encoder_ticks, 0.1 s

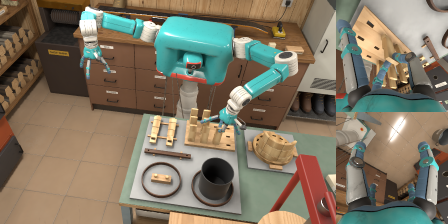R joints 97 85 -73 91 -71 105 -60, 441 -422 291, -1 -1 -100, -1 -100 1, 126, tips 0 -73 123, 72 0 123, 0 72 123, -72 0 123. L joints 99 62 -98 91 -63 66 49, 512 229 139, 3 -22 -97, 99 12 0, 6, tips 0 10 122, 93 0 112, 0 -10 122, -94 0 111. Torso joints 463. Base. Camera 1431 164 1060, -71 -15 -69, -25 97 5
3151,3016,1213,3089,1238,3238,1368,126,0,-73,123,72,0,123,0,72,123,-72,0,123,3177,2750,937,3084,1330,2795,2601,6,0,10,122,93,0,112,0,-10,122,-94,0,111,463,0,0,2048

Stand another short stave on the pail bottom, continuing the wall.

3151,3017,1213,3089,1238,3238,1368,126,0,-73,123,72,0,123,0,72,123,-72,0,123,3181,2752,939,3084,1332,2800,2600,0,0,-12,106,88,0,116,0,20,98,-89,0,115,463,0,0,2048
